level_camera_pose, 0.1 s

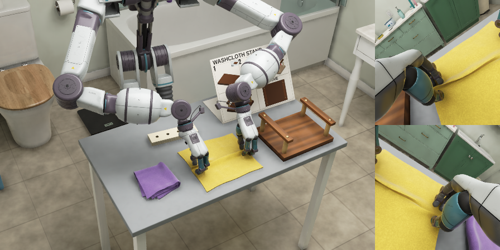R 76 1399 1417, 1 100 1, 47 0 -88, 24, tips 22 36 153, 33 81 154, 9 79 154. L 280 1398 1521, 1 100 1, -48 0 88, 17, tips 21 -37 154, 34 -72 154, 9 -76 154. Base. Camera 2221, 2 64 77, 100 -2 0
R519850604501600501547500412024t500500500i500500500m500500500 L570850630501600501452500588017t500500500i500500500m500500500 B500500500

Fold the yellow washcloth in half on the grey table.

R519851604500600501547501412018t500502500i500496500m500496500 L570850630501600501452500588007t500495499i500505500m500505500
